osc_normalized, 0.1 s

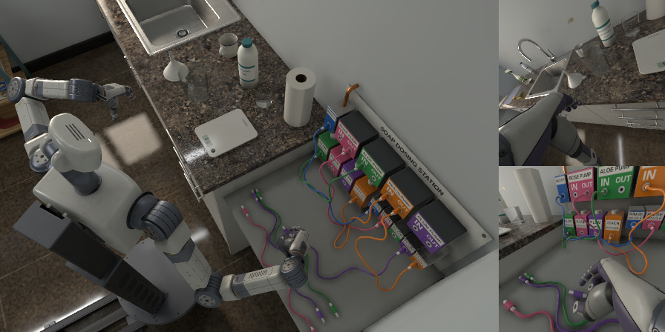R 297 -550 67, 29 61 -74, 91 -41 1, 16, tips 14 25 124, 15 69 126, 6 44 74, -10 40 66, -21 39 60. L 402 199 272, 0 0 -100, -100 0 0, 96, tips 15 12 123, 21 -106 124, 4 -106 125, -13 -107 122, -28 -104 102. Base. Camera -152 -688 1375, 42 26 -87, 47 -88 -4

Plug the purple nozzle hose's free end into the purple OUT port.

[0.015, 0.002, -0.039, 0.010, 0.002, 0.010, 0.66, 0.000, 0.000, 0.000, 0.000, 0.000, 0.000, 0.000, 0.000, 0.000, 0.000, 0.000, 0.000, 0.000, 0.000, 0.000, 0.000, 0.000, 0.000, 0.000, 0.000, 0.000, -1.00, 0.000, 0.000, 0.000, 0.000, 0.000, 0.000, 0.000, 0.000, 0.000, 0.000, 0.000, 0.000, 0.000, 0.000, 0.000, 0.000, 0.000, 0.000]
